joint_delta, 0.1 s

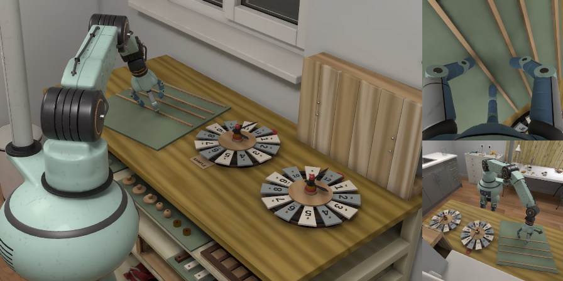R joints -49 73 49 -23 41 112, 515 535 38, 34 8 -94, 65 -74 17, 69, tips 0 -43 145, 37 21 145, -36 21 145. Torso joints 318. Base. Camera -432 -1060 974, 52 68 -51, 79 -61 0

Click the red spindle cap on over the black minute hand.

R499481514502505497501t500500500i500500500m499500500
